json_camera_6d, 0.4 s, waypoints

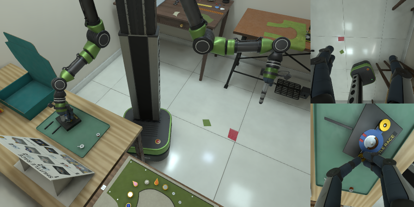R -524 92 1205, 4 64 77, 9 -77 64, 3, tips 0 -11 144, 12 10 147, -12 9 147. L 571 -60 1028, 16 71 69, -56 64 -53, 126, tips 0 75 145, 12 -74 147, -12 -74 147. Base. Camera 1022, -3 -65 -76
{"right": {"position": [-0.524, 0.092, 1.205], "rotation": [-0.996, -0.045, 0.083, 0.088, -0.767, 0.636], "gripper": 0.003, "thumb": [0.000, -0.011, 0.144], "index": [0.012, 0.010, 0.147], "middle": [-0.012, 0.009, 0.147]}, "left": {"position": [0.571, -0.060, 1.028], "rotation": [0.815, 0.294, -0.499, -0.556, 0.641, -0.530], "gripper": 0.126, "thumb": [0.000, 0.075, 0.145], "index": [0.012, -0.074, 0.147], "middle": [-0.012, -0.074, 0.147]}, "base": [0.000, 0.000, 0.000]}

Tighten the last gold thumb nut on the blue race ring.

{"right": {"position": [-0.524, 0.093, 1.205], "rotation": [-0.894, -0.326, 0.307, 0.448, -0.688, 0.571], "gripper": 0.022, "thumb": [0.000, -0.021, 0.146], "index": [0.012, 0.020, 0.146], "middle": [-0.012, 0.020, 0.146]}, "left": {"position": [0.571, -0.060, 1.028], "rotation": [0.815, 0.293, -0.500, -0.556, 0.641, -0.530], "gripper": 0.126, "thumb": [0.000, 0.075, 0.145], "index": [0.012, -0.074, 0.147], "middle": [-0.012, -0.074, 0.147]}, "base": [0.000, 0.000, 0.000]}
